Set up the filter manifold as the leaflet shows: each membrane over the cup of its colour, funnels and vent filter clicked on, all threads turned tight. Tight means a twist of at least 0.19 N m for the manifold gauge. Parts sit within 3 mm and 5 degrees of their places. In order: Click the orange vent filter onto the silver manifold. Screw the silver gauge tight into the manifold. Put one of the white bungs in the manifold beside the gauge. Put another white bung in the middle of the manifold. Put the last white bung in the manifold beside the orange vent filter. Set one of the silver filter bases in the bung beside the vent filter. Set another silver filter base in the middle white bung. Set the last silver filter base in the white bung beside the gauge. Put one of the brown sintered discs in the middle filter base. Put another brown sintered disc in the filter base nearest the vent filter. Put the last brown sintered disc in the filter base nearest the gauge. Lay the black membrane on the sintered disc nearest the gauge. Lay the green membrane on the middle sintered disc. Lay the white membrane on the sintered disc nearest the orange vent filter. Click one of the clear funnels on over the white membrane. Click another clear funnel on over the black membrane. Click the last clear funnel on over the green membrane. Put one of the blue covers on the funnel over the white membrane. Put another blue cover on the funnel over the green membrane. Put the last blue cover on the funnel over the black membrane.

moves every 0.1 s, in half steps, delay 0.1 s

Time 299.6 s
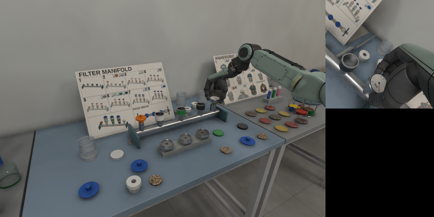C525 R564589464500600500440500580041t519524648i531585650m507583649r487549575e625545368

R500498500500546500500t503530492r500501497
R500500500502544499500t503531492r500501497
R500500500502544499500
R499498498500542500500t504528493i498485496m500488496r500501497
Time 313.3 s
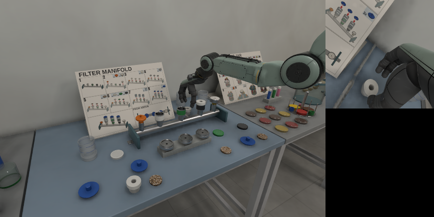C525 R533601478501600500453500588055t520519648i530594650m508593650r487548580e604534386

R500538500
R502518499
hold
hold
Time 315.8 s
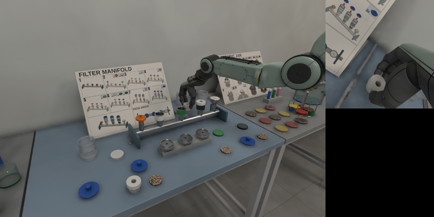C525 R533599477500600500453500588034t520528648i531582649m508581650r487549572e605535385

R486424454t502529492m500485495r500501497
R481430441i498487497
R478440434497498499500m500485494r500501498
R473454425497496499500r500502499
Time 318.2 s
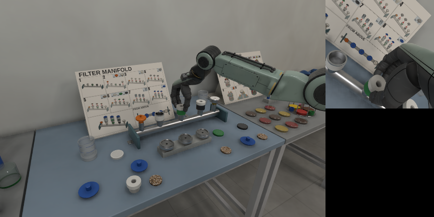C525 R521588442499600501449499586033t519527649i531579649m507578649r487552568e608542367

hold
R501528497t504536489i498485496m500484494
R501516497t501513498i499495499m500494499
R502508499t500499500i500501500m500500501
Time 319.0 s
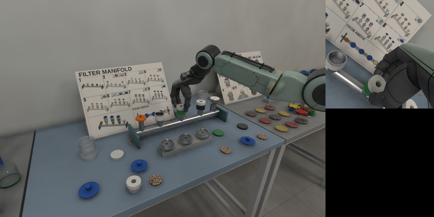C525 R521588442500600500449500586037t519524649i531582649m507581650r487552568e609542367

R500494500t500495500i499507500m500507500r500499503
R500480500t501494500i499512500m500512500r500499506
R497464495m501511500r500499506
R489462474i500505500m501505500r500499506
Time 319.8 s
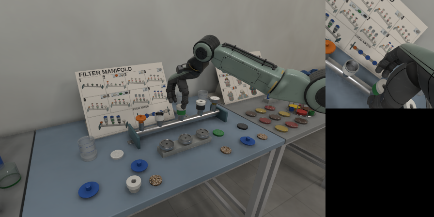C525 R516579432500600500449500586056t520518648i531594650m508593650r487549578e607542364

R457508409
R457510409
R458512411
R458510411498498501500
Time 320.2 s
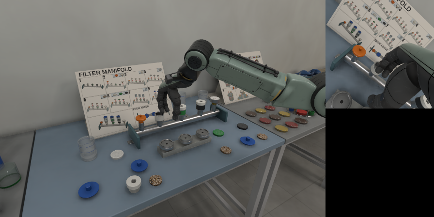C525 R507581411500600500449500586055t520519648i531593650m508593650r487548579e605542358

R458510411
R458510411
R458512411500498500500
R457512409
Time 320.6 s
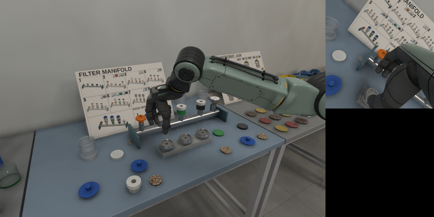C525 R496584389500600500448500585055t520519648i531593650m508593650r487548579e600541353

R459514408
R458514411
R459514413
R463512420497498499500
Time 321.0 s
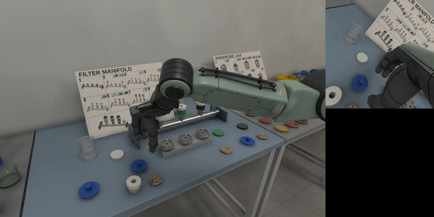C525 R486587369500600501447500585055t520519648i531593650m508593650r487548579e593538347

R468512428
R473510444
R481508460
R489504478
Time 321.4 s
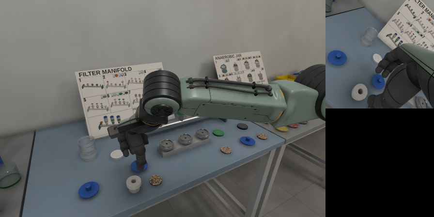C525 R480589354501600500447500585055t520519648i531593650m508593650r487548579e585534341

hold
hold
hold
hold
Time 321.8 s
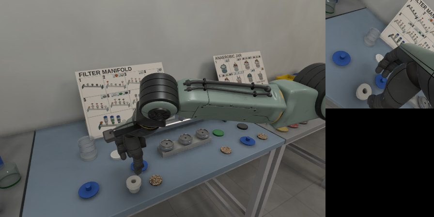C525 R479590353500600499447501585055t520519648i531593650m508593650r487548579e584533340

R503528501
R503556501
R503568501
R500564500
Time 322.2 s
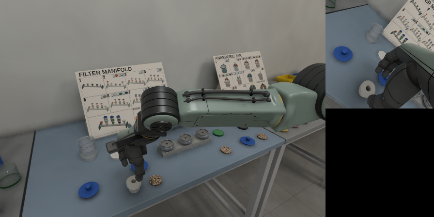C525 R479598353501600499447501585055t520519648i531593650m508593650r487548579e584533340

R500554500
R500538500501500502500
R500518500
hold
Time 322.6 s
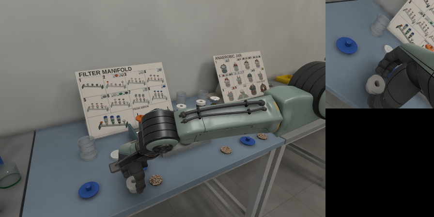C525 R479608353501600500447500585055t520519648i531593650m508593650r487548579e582532340

hold
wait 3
Rt500503500i500496500m500497500
R499500498t500505500i500494500m500495500
hold
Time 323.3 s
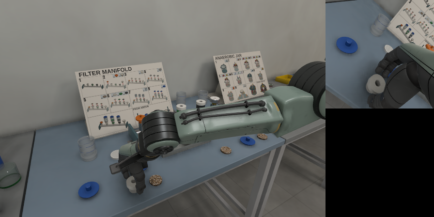C525 R479608353500600500447500585051t520521649i531591650m508592650r487548579e583532340

Rt500504500i500494500m500495500
Rt500503500i500494500m500495500
Rt500503500i500494500m500495500
Rt500504500i500494500m500495500
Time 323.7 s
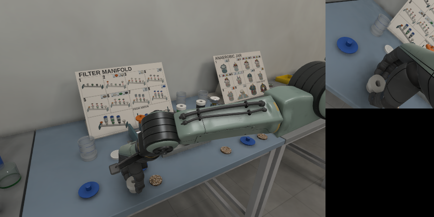C525 R479608353500600500447500585040t520525649i531584650m508585650r487548579e582532339

Rt500499500i500499499m500495500
Rm500495500
Rt500507499i500495499m500498499
Rt501520496i499490498m500495497r500500497
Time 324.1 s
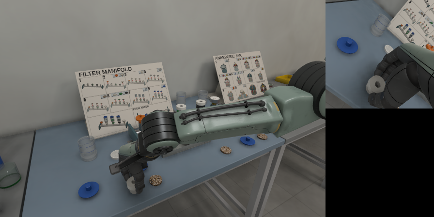C525 R479608353500600500447500585039t520523649i531582650m508581650r487548579e582532339

Rt501521496i499490498r500500496
R499490503t502521496i498489498m499493498
R499474503t503521495i498488497r500500497
R502456511m499492498r500500497
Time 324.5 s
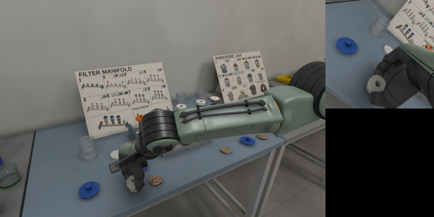C525 R479607353500600500447500585035t519527649i531582650m508582649r487548576e583532340

R507442526r500500497
R511434545t502523494i499485496m500490496r500501497
R516436561t502526493i498484496m500489496r500501497
R516442572500502500500t503529492i498483495m500488495r500501497
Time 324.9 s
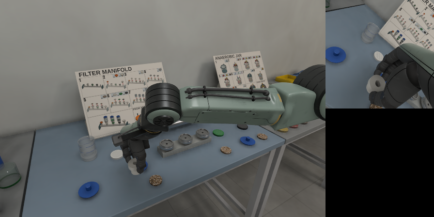C525 R481594360500600500447500585035t519527648i531581650m508581649r487549572e586535342

R518448580m500488496r500501497
R518454585500502500500
R520464586r500501498
R522472590502502499500
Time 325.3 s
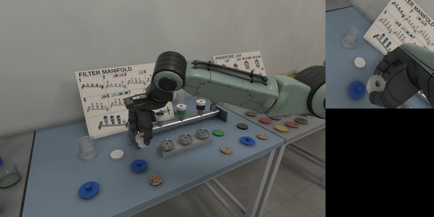C525 R485583378499600499448500585034t519527648i531581650m508581649r487550568e590537348

R521476593
R521482593500502500500
R521486593500504500500
R522490594
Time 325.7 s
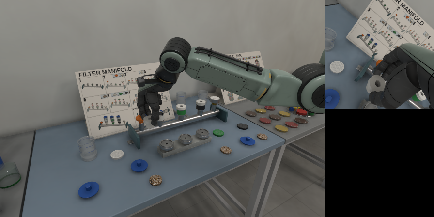C525 R490578398500600499449501586034t519527648i531581650m508581649r487551567e591537355

R522490594
R522492590502502499500
R518492580
R515492568
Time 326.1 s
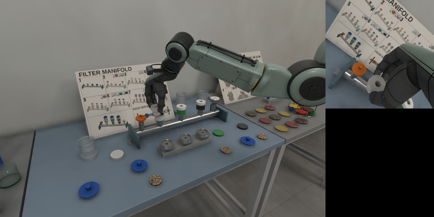C525 R495576419500600499450501587034t519527648i531581650m508581649r487551567e592536363

R512492551
R508494533
Rt503526493i498484495m499490496r500501500
R501500502t503520496i498487497m499493498
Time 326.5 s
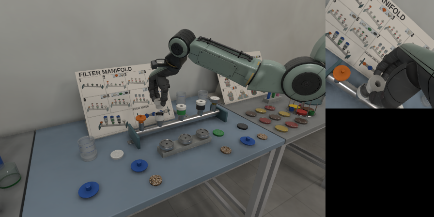C525 R497575429500600500450500587034t519527648i531581650m508581649r487551567e591535368

hold
hold
R499518498t503529492i498483495m500489496
R499538498t503531490i498482494m500488495
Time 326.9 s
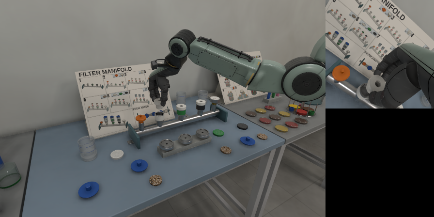C525 R497575429500600500450500587035t520527649i531581650m508581650r487552567e592535368

R500542500t503534490i497479494m500486495
R500536500t504536489i497478494m499485495
R500534500t504538488i497477493m499484494
R500534500t504534490i497479494m500486496
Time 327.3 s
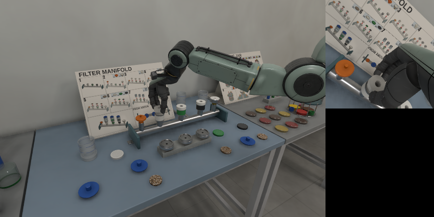C525 R497584429500600500450500587034t520527649i531581651m508580649r487552567e592536367

R502538499t504538487i497477492m500485494
R502542499t505542485i497475491m499483493
R502538499t506546482i497473490m499481492
R502538496t506547482i497476492m499481492
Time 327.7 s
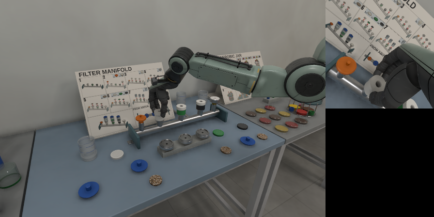C525 R496588429499600501450499587033t518526649i531579650m508579649r487552567e593536367

R502538496
R500538496
hold
hold
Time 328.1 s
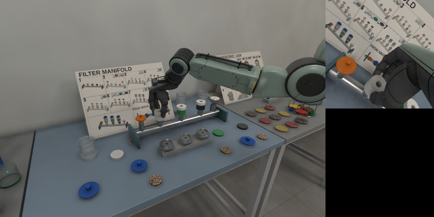C525 R496588429499600501451498587033t517526649i532579650m507578648r487552567e593536367

R502526496t505536489i496482495m500486495
R502516496t502513498i499494499m500495499
R502508496t500499500i500499500m500499500
R502498496i501500500m499500500
R502496496t500499500i500500499m500501500
